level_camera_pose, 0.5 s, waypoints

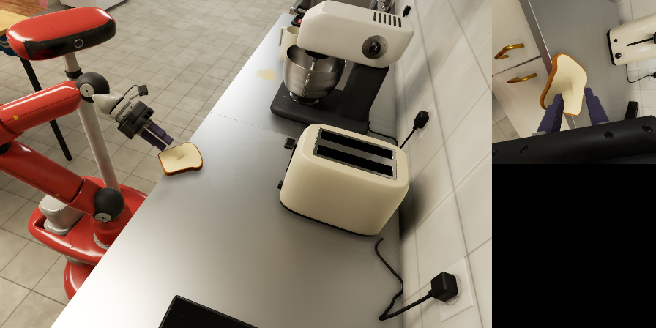R -164 587 618, 79 58 -21, 53 -81 -25, 35. Camera 1538, 8 72 69, 99 -11 0
R459647405579558479553419475035

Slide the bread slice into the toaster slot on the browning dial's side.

R448655408599513496513401496035
